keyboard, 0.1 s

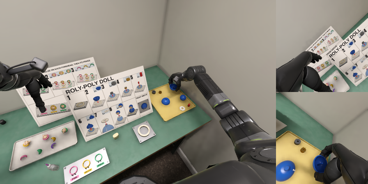R 244 596 595, 0 100 1, -38 -1 92, 48, tips 15 14 124, 23 77 125, 6 77 125, -10 41 57, -21 40 52. L -327 331 284, 0 100 0, 32 0 -95, 96, tips 15 12 123, 21 -106 124, 4 -106 125, -13 -107 122, -28 -104 102. Base. Camera 673, 0 74 67, 100 0 0

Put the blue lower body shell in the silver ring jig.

R> a11 r1 s19 x15
